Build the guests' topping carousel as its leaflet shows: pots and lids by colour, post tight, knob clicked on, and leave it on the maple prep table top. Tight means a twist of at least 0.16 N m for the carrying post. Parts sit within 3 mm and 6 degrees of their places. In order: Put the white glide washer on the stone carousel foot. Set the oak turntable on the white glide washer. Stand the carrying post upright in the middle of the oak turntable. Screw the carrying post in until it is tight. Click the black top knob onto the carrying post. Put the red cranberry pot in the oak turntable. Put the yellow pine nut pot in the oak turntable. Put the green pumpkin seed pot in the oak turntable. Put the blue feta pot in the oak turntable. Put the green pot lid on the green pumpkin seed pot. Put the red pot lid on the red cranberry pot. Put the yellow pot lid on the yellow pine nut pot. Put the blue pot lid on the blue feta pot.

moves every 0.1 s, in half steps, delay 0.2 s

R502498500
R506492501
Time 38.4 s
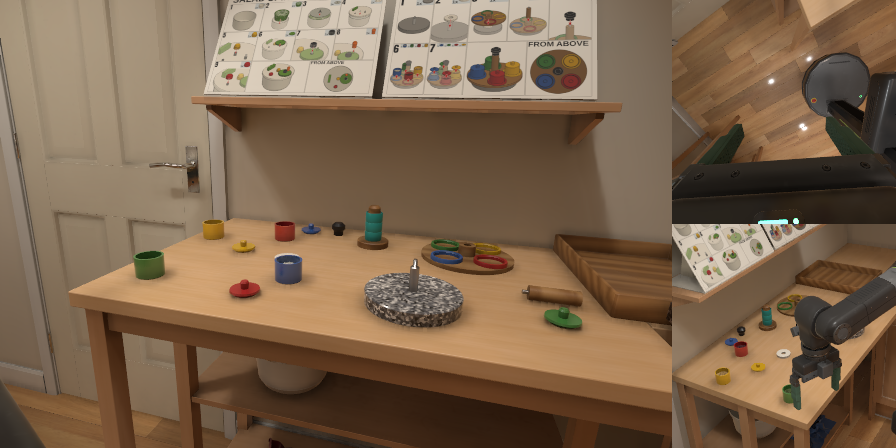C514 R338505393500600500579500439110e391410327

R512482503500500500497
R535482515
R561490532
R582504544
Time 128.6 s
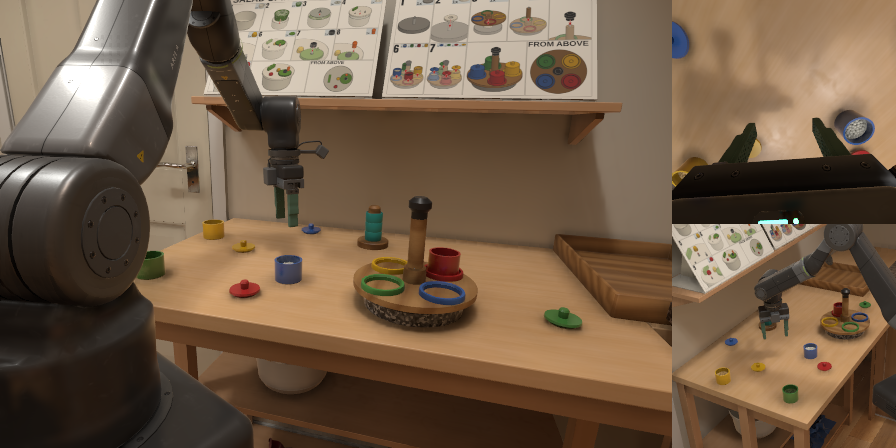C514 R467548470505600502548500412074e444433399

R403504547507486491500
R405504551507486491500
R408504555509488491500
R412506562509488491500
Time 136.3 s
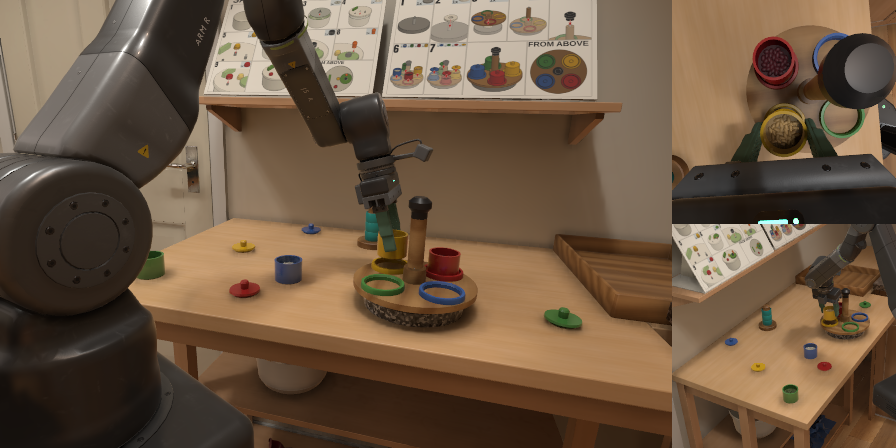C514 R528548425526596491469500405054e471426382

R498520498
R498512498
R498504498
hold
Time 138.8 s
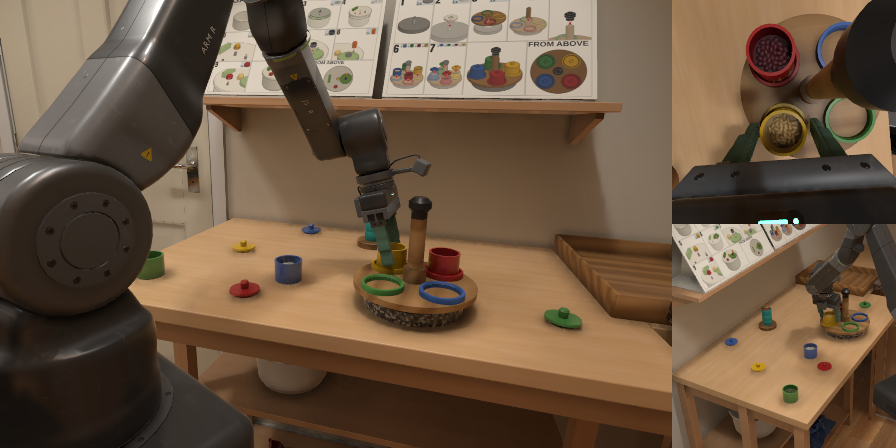C514 R528551426526596491469500405068e472427383

R443464503
R415480504
R397492504
R391500504500500500503
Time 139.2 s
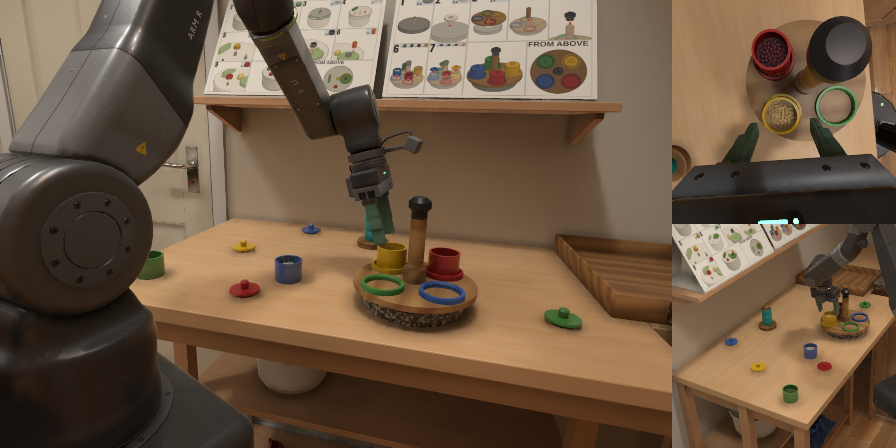C514 R519543426526596491469500405068e463421378

R389504505
R389506505
R389506505
R391504506
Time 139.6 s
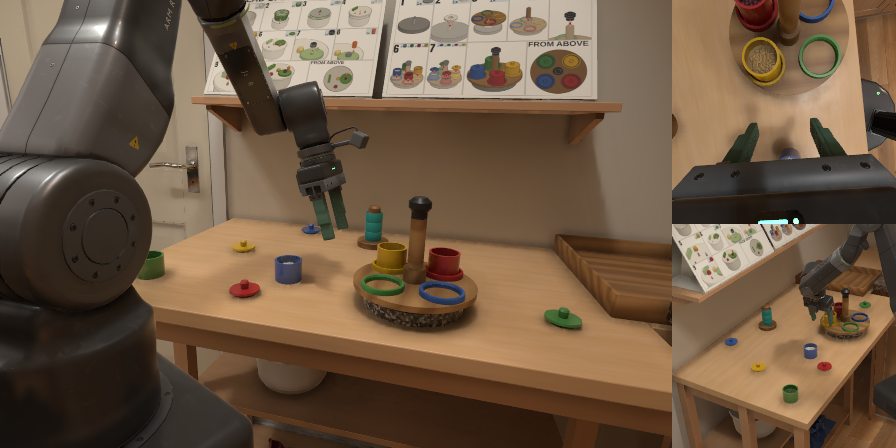C514 R496543428527596491469500405068e452419377

R391504506
R389504505
R389506505
R389506505502500502503
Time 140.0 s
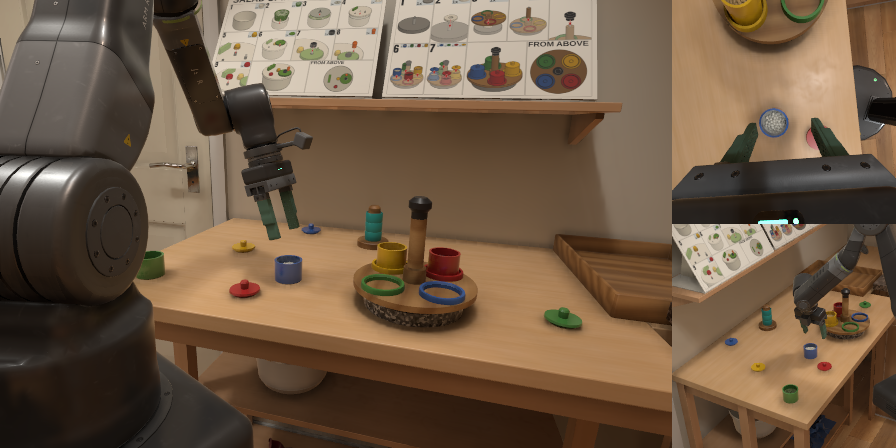C514 R472544430527596491469500405071e440418376

R391506506
R391504506
R389504507
R389506507
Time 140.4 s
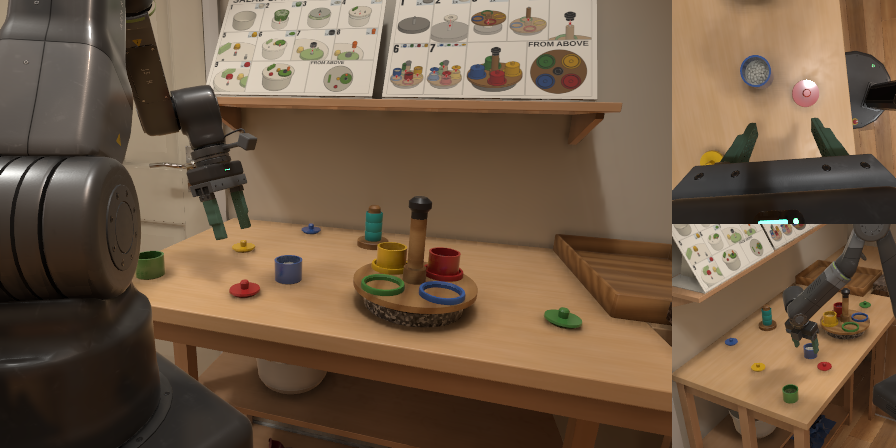C514 R447545431527596492469501405074e429419376

R391508506
R395510506
R411516505
R431524505
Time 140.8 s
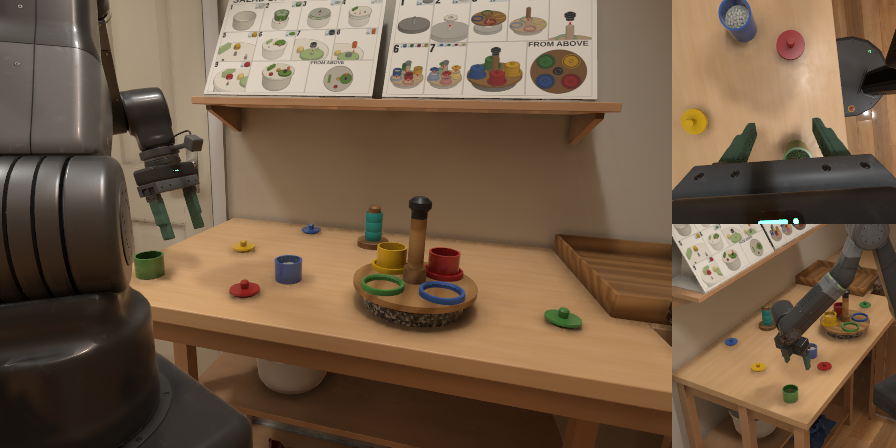C514 R423547433527596492469501405074e418422377

R460526502
R484524500
R496514500
hold
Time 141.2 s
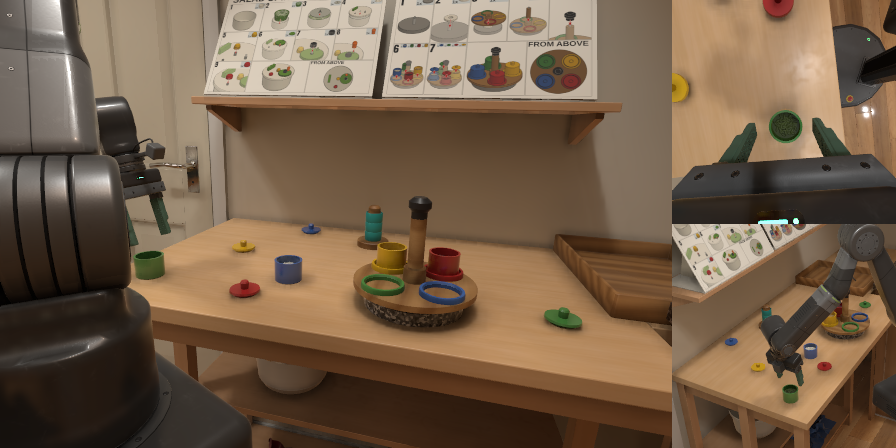C514 R410552434527596492469501405074e411426381

hold
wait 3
R504498498
hold
hold
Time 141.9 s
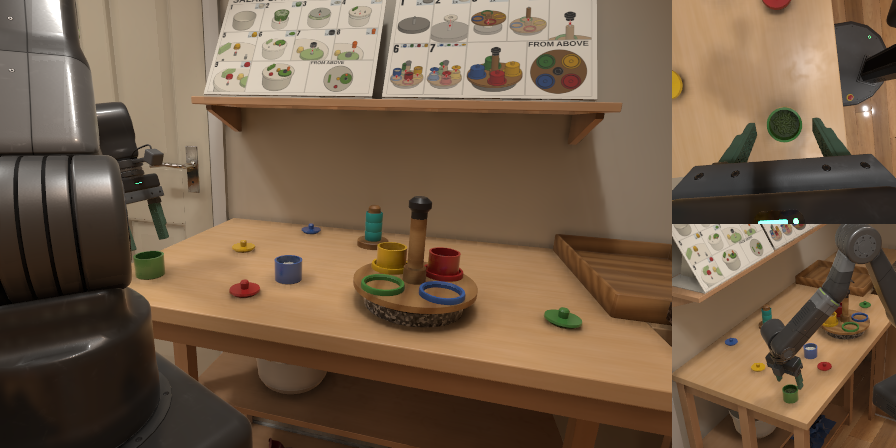C514 R410553434526596492469501405074e411426381

hold
R500512500
R502526498
R502540498
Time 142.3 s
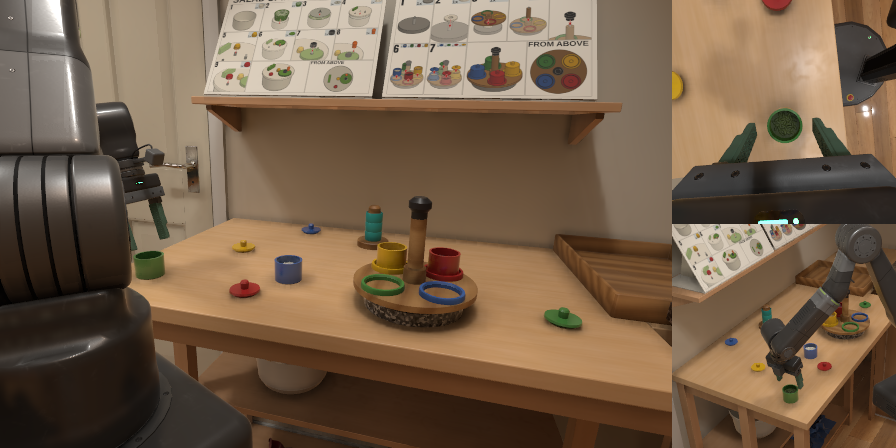C514 R410553434526596492469501405074e411427382

R502546498
R502538498
R502524498500500500500
hold
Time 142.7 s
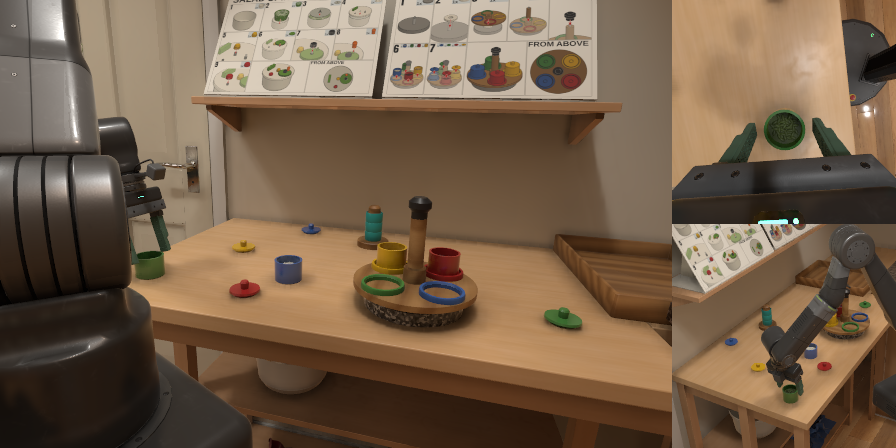C514 R410563434526596492469500405074e408431387

hold
R500498498500500500468
hold
hold
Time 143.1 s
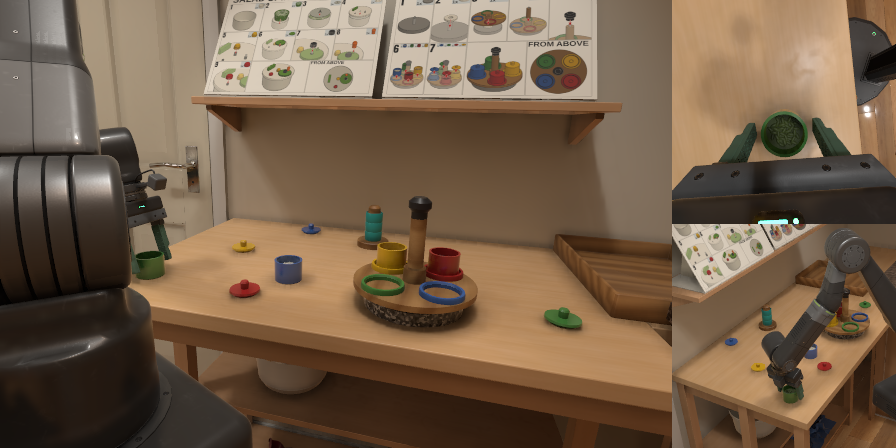C514 R410564434526596492469500405074e407432388

hold
hold
hold
hold
